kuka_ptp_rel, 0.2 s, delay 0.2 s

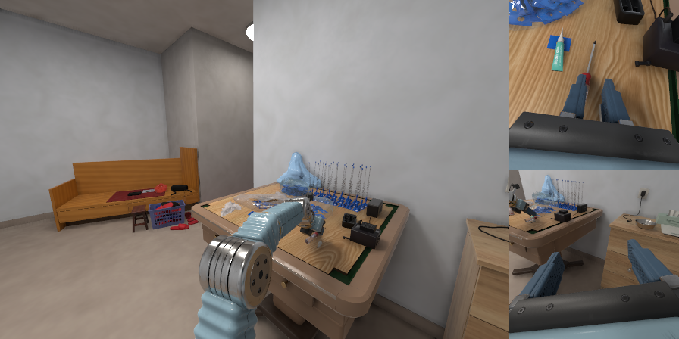R joints -18 -55 -11 134 20 27 116, 316 -256 170, 90 44 -7, 44 -86 26, 94. L joints -17 21 -33 75 5 33 163, 692 376 48, 77 5 -64, 7 -100 0, 25. Torso joints 240. Camera 37 66 420, 69 70 -18, 71 -70 0

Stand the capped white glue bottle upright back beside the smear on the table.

R: PTP_REL {A1 0.03, A2 0.04, A3 0.06, A4 -0.09, A5 0.01, A6 0.05, A7 0.05}
L: PTP_REL {A1 -6.44, A2 0.32, A3 -6.94, A4 1.99, A5 1.52, A6 -1.09, A7 0.51}
